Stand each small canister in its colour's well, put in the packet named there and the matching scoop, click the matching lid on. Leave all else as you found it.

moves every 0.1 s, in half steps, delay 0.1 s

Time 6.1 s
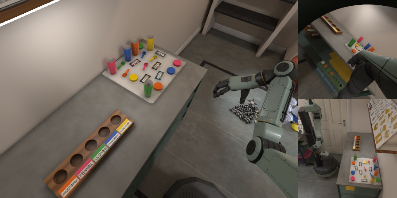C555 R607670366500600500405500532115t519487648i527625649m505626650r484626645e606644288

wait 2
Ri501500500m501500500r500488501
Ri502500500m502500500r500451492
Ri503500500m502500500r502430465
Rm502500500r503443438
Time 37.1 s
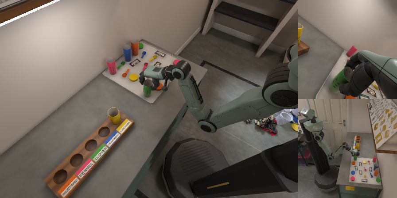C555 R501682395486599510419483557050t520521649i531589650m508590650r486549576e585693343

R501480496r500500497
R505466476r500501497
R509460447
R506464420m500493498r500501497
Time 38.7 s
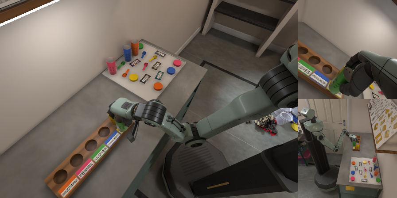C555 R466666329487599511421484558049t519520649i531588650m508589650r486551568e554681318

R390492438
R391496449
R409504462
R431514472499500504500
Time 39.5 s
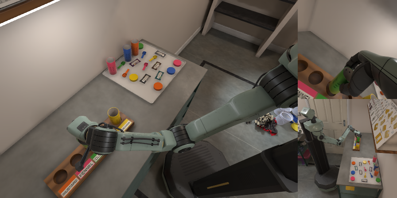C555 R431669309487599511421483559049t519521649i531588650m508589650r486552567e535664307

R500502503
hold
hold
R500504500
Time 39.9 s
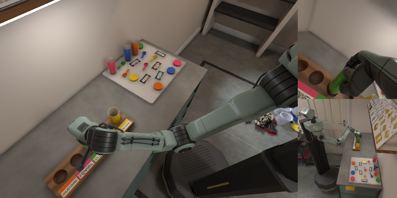C555 R431670309487599510421483559049t519521649i531588650m508589650r486552567e536664308

R500510500
R502520501
R500528500
R500530500
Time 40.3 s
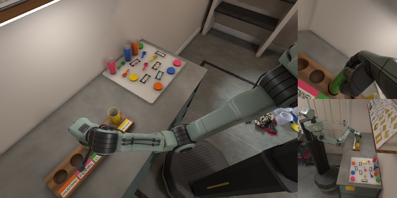C555 R431673309487599510421483559049t519521649i531588650m508589650r486552567e537665308

R500532500
R500526500
R500516500
R500506500
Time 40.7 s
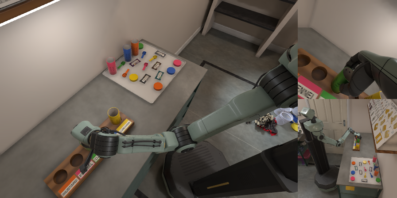C555 R431679309487599510421483559049t519521649i531588650m508589650r486552567e539668309

hold
R500504500
hold
R500500500
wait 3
Rt502516498i500493499m499493499
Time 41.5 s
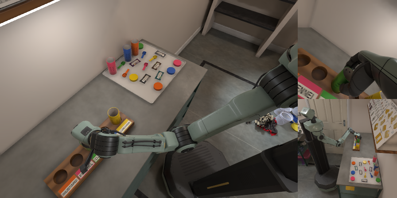C555 R431680309487599510421483559049t519521649i531589650m508590650r486552567e539668309

Rt501507499i500496499m500497499
Rt500499500i499500500m501500500
Ri499500500m500501500
Ri500501500
Rt501500500i500501500m500501500
Rt500499500i500502500m500502500
Rt500495500i500506500m500505500r500499501
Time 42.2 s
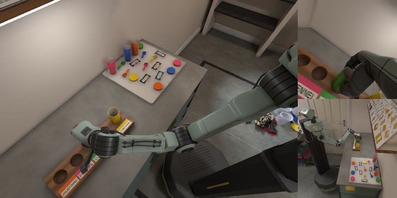C555 R431680309487599510421483559053t519519649i531591650m508592650r486552567e539668309

Rt500493500i500508500m500507500r500498506
Rt500496500m500505500r500497508
Rt500499500r500498508
Rt500501500r500499506
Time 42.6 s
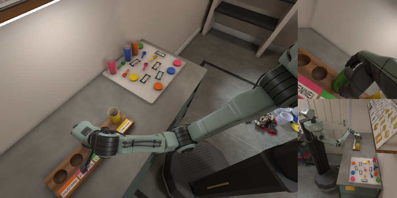C555 R431680309487599510421483559066t519513649i531598650m508598650r486549574e539668309

Rr500500504
hold
Ri500499500r500500501
Rr500500501
hold
Ri500501500
R500488500t500496500i500504500m500504500
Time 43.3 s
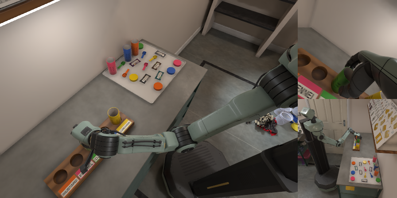C555 R431680309487599510421483559065t519514649i531598650m508598650r486548580e539668309

R500468503i500505500
R502446514500502500500
R502428531500506500500
R504424560502512501500
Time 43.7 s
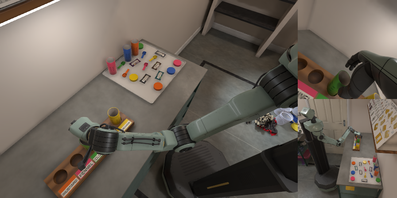C555 R431671311486599510422483560073t519510649i531603650m508602650r486548580e537666309

R507434589503518502500
R509452610503520502500
R508466622503522502500
R509480627503522502500
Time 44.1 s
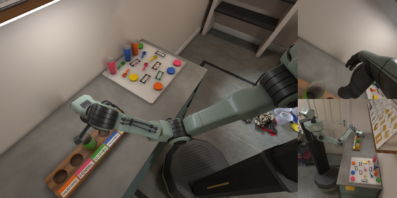C555 R433658332486598514431480570073t519510649i531603650m508602650r486548580e532662314

R509486627505520504500
R509492627505520504500
R509496627505522504500
R509498627505522504500
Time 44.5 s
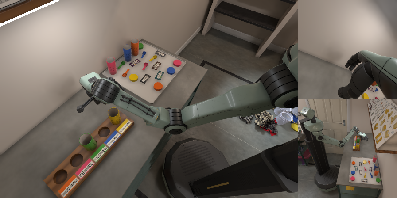C555 R435655361487597518443477579073t519510649i531603650m508602650r486548580e530661326

R507500626505520504500
R509504627504520501500
R510508626504522501500
R509510625505522504500
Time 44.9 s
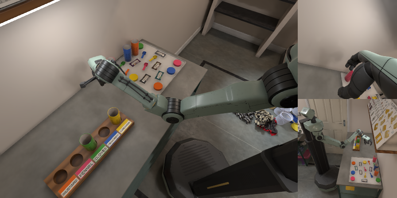C555 R437656390489597523457474587073t519510649i531603650m508602650r486548580e529659339

R507514626506520505500
R507522626506520502500
R507528623506522502500
R507534613506520502500
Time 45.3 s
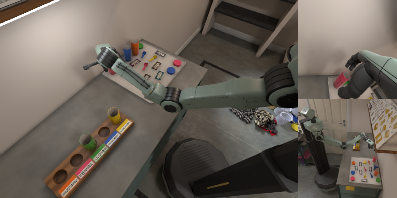C555 R439660418492596528472471592073t519510649i531603650m508602650r486548580e529655351

R507538604506516502500
R506532581505512504500
R502520551503506502500
R501510526502502501500
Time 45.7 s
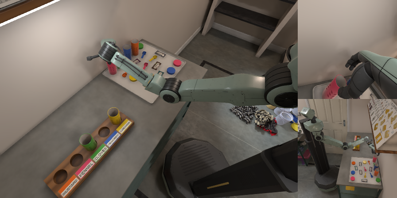C555 R440667439494595531483468593073t519510649i531603650m508602650r486548580e528649361

hold
hold
hold
R500502500
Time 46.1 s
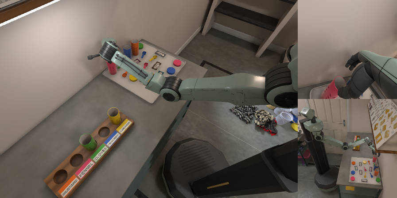C555 R440667441494595532484468593073t519510649i531603650m508602650r486548580e528648362

R500512500
R501524498
R501540498
R498548499
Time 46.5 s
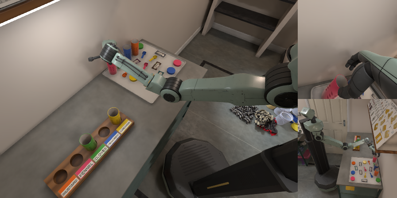C555 R440671441494595532484468593073t519510649i531603650m508602650r486548580e529649362

R500546500500502500500
R500538500
R501526498
R501514498
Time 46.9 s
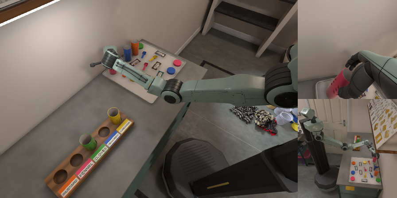C555 R440681441495595532484468593073t519510649i531603650m508602650r486548580e530651361

R500506500
hold
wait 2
Rt500504500i500498500m500496500
Rt500506500i500496500m500495500
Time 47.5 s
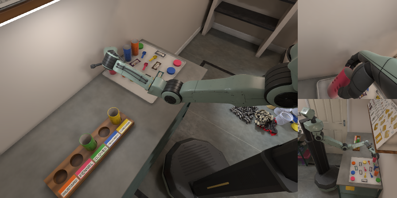C555 R440682441494595532484468593073t519510649i531603650m508602650r486548580e530652361

Rm500495500
Rt500504500i500496500m500495500
Rt500504500i500496500m500495500
Ri500495500m500495500
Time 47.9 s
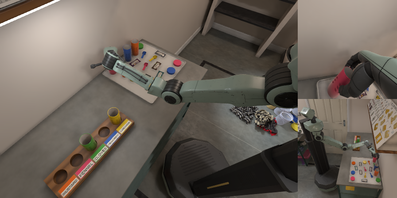C555 R440682441494595532484468593061t519516649i531598650m508595650r486548580e530652361

Rt500504500i500495500m500495500
Rt500499500i500495500m500499500
Ri500494500
Ri500494500
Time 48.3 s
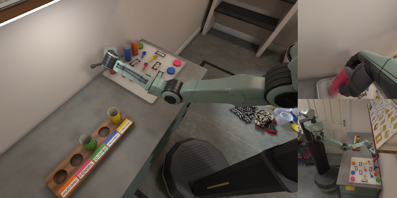C555 R440682441494595532484468593056t519517649i531592650m508592650r486548580e530652361

Rt500503500i500499500m500498500
Rt501510499i500498499m500495499r500500498
Rt501516498i499495499m500493498r500500496
Rt501516498i499493499m499493498
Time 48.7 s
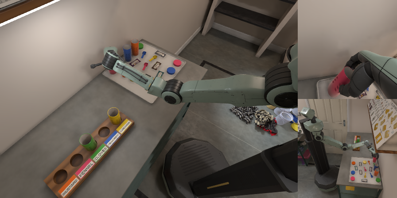C555 R440682441494595532484468593053t519518649i531590650m508591650r486549578e530652361

R500494497t501517498i499491499m499492498r500500496
R499482492r500500497
R497466470502496501500r500500497
R492456440501492498500r500501497
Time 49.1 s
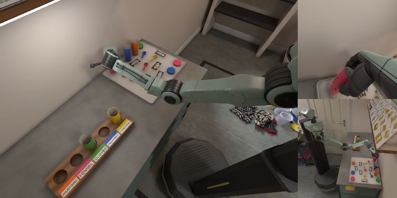C555 R440679439494595532484468593051t519519649i531589650m508590650r487549574e530652360

R488454410501488498500
R484456392500486500500r500501497
R484464385500484500500
R483466384500484500500r500501497
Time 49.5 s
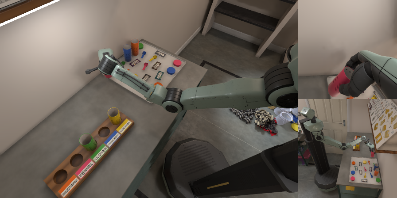C555 R437670419491594532475467591051t519519649i531589650m508590650r486550570e531657352

R482470381498484499500
R482468381498484499500
R483470379498484499500
R483470379500484497500
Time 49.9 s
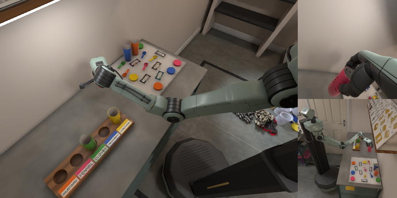C555 R433663393487594531464467587051t519519649i531589650m508590650r486551568e530660340

R482470381500484497500
R482468381498484499500
R482470381500484500500
R484472382500484500500
